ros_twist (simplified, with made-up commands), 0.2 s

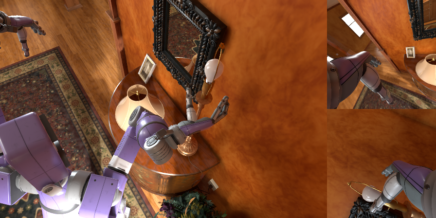R 316 -474 684, 97 -6 26, -6 -100 0, 96, tips 15 -12 123, 21 103 125, 4 105 125, -12 104 122. L 447 193 635, 0 0 -100, -100 0 0, 96, tips 15 12 123, 21 -106 124, 4 -106 125, -13 -107 122. Camera -82 -401 1246, 50 8 -87, 20 -98 3

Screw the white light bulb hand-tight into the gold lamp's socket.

right_twist: {linear: {x: 0.035, y: -0.003, z: 0.010}, angular: {x: 0.00, y: 0.00, z: 0.00}}
right_gripper: {position: 0.095}
right_thumb: {thumb_x: 0.000, thumb_y: 0.008, thumb_z: 0.003}
right_index: {index_x: 0.000, index_y: -0.009, index_z: 0.002}
right_middle: {middle_x: 0.000, middle_y: -0.004, middle_z: 0.000}
right_ring: {ring_x: 0.000, ring_y: 0.000, ring_z: 0.000}
left_twist: {linear: {x: 0.000, y: 0.000, z: 0.000}, angular: {x: 0.00, y: 0.00, z: 0.00}}
left_gripper: {position: 0.096}
left_thumb: {thumb_x: 0.000, thumb_y: 0.000, thumb_z: 0.000}
left_index: {index_x: 0.000, index_y: 0.000, index_z: 0.000}
left_middle: {middle_x: 0.000, middle_y: 0.000, middle_z: 0.000}
left_ring: {ring_x: 0.000, ring_y: 0.000, ring_z: 0.000}
